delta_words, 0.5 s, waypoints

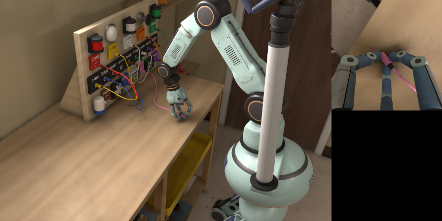R 116 861 1243, 32 94 -8, -91 33 24, 15, tips 0 -19 146, 12 6 144, -12 7 145. Base. Camera 877, 2 56 83, 100 -4 0

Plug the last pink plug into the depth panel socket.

R right 1 up 15 tipaway 0 close 15t500510496i490495495m511493495 B500500500
